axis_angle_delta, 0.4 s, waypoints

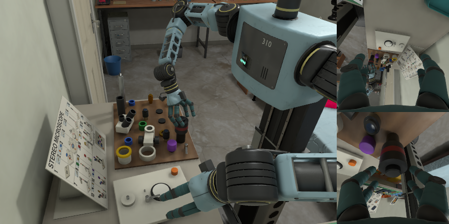R 242 -214 147, -27 42 -87, -84 -54 0, 68, tips 18 -42 131, 19 42 131, -19 42 131, -19 -42 131. L 444 274 347, 6 -54 -84, 99 12 0, 112, tips 19 66 131, 19 -66 131, -19 -66 131, -19 66 131. Base. Camera 623 567 811, -29 -75 -59, -93 36 1

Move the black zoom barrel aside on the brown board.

right position: 0.0 0.0 -1.0; rotation: -0.26 -0.89 -0.36 0.4; gripper: 6.9; thumb: 0.0 0.0 0.0; index: 0.0 0.0 0.0; middle: 0.0 0.0 0.0; ring: 0.0 -0.1 0.0
left position: 0.0 0.0 0.0
base: 0.0 0.0 0.0
